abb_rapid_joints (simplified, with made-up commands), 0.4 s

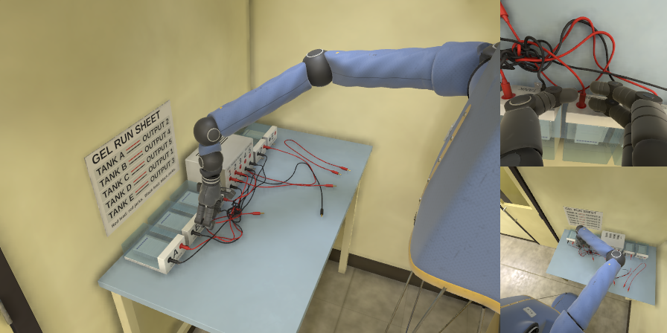R joints 78 19 -100 81 -71 -13 50, 829 -25 55, 8 1 -100, -18 98 0, 17, tips 0 -20 158, 15 19 160, -15 19 160. Torso joints 908. Base. Camera 136 843 1016, 43 -71 -55, -86 -51 -2
MoveAbsJ [77.5,19.3,-100.4,80.5,-70.7,-13.3,49.9], v10, fine, tool0;
g_MoveTo 16.9;
Set_thumb [0.0,-20.5,158.5];
Set_index [15.2,18.7,160.1];
Set_middle [-15.2,19.1,160.3];
Set_torso [908.0];
Set_base [0.0,0.0,0.0];

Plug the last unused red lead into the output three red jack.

MoveAbsJ [83.7,26.2,-103.6,90.5,-70.5,-9.1,45.2], v300, fine, tool0;
g_MoveTo 17.1;
Set_thumb [0.0,-20.3,158.5];
Set_index [15.2,18.8,160.5];
Set_middle [-15.2,18.9,160.4];
Set_torso [907.0];
Set_base [0.0,0.1,0.0];
